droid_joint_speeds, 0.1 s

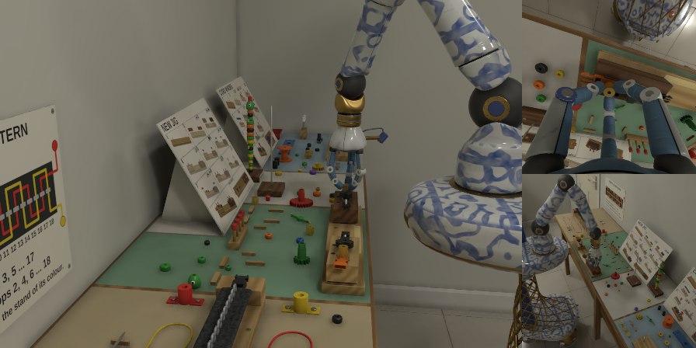R joints 18 28 -20 127 19 28 -130, 353 -210 90, 0 0 -100, 23 97 0, 16, tips 0 -16 147, 14 8 147, -14 8 147. Torso joints 567. Base. Camera 349 1173 503, 15 -95 -27, -99 -16 -1

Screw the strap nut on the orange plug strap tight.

[-0.30, 0.06, -0.34, 0.00, 0.33, 0.06, 1.22, 1.00, 0.000, 0.034, -0.014, -0.040, -0.023, -0.020, 0.043, -0.021, -0.024, 0.000, 0.000, 0.000, 0.00]
